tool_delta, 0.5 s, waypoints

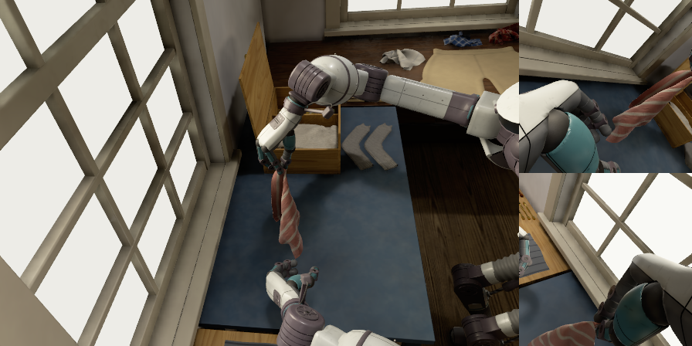R -34 781 875, 1 100 -1, -93 1 -38, 0, tips 19 46 154, 31 60 154, 6 61 155. L 6 930 637, 52 46 73, 86 -25 -45, 40, tips 21 -28 153, 30 -88 155, 6 -88 155. Base. Camera 1156, -8 67 74, 99 11 0

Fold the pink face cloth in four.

R500500500500500501501t503515495i498491497m500495497 L500500500500500500501t500500500i500500500m500500500 B500500500
